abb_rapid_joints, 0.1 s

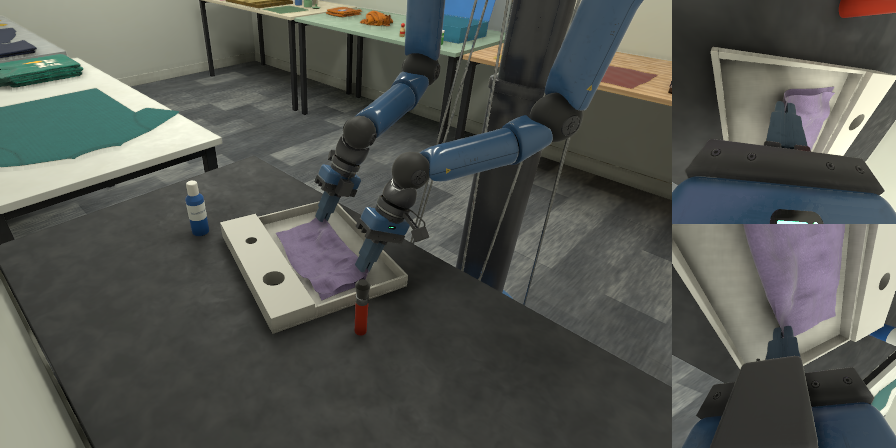R joints -11 -13 96 -14 -62 -55, 431 -195 821, 40 -14 -90, 85 -29 43, 3. L joints -28 4 78 -5 -58 -79, 501 6 821, 40 -14 -90, 85 -29 43, 2. Torso joints 795. Base. Camera 1081 500 1434, -59 -59 -56, -71 71 1
T_ROB_R: MoveAbsJ [-11.3,-12.8,96.0,-14.3,-61.8,-55.3], vmax, fine, tool0;
T_ROB_R: g_MoveTo 2.7;
T_ROB_L: MoveAbsJ [-28.4,4.5,78.1,-4.6,-57.6,-78.9], vmax, fine, tool0;
T_ROB_L: g_MoveTo 2.5;
Set_torso [794.7];
Set_base [0.0,0.0,0.0];

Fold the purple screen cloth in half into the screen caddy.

T_ROB_R: MoveAbsJ [-13.2,-14.3,94.6,-16.4,-58.5,-51.9], vmax, fine, tool0;
T_ROB_R: g_MoveTo 4.4;
T_ROB_L: MoveAbsJ [-28.8,2.4,77.9,-5.4,-53.9,-77.9], vmax, fine, tool0;
T_ROB_L: g_MoveTo 0.0;
Set_base [0.0,0.1,0.0];
